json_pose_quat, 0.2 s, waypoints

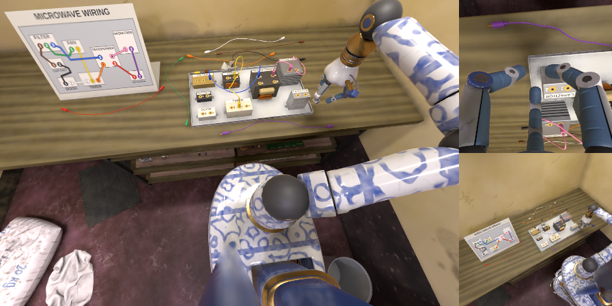R 393 -237 966, 1 2 -100, 56 83 3, 30, tips 0 -23 146, 20 12 147, -20 11 146. Base. Head -7 66. Camera -1 143 1456, 41 -5 -91, -12 -99 0
{"arm": {"position": [0.393, -0.237, 0.966], "rotation": [0.002, 0.290, 0.957, 0.013], "gripper": 0.030, "thumb": [0.000, -0.023, 0.146], "index": [0.020, 0.012, 0.147], "middle": [-0.020, 0.011, 0.146]}, "base": [0.000, 0.000, 0.000], "head": [-0.120, 1.150]}

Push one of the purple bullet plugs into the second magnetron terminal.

{"arm": {"position": [0.366, -0.261, 0.944], "rotation": [0.000, 0.149, 0.989, 0.013], "thumb": [0.000, -0.023, 0.147], "index": [0.020, 0.011, 0.147]}}
